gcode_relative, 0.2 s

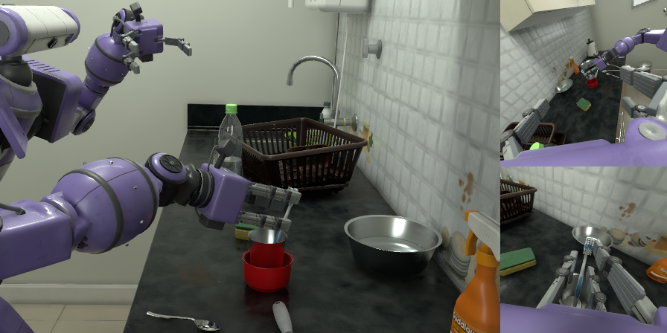R 654 -150 151, 84 43 -34, 46 -89 1, 25. L 396 279 385, 48 -83 -27, -88 -46 -12, 128. Camera 548 -1109 505, 5 96 -28, 100 -4 3

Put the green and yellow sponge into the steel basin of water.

T1 G91 G1 X0.0 Y0.0 Z0.0 A0.0 B0.0 C0.0 S34.0
